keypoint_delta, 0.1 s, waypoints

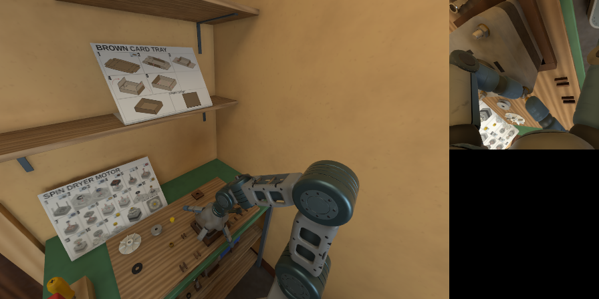R -76 631 426, -35 92 19, -46 1 -89, 12, tips 0 -16 127, 123 0 139, 0 16 127, -123 0 139. Base. Camera 729, 0 50 87, 100 0 0

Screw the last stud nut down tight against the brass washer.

R507499514479500470499500473t500500500i501500499m500500500r499500499 B501500500
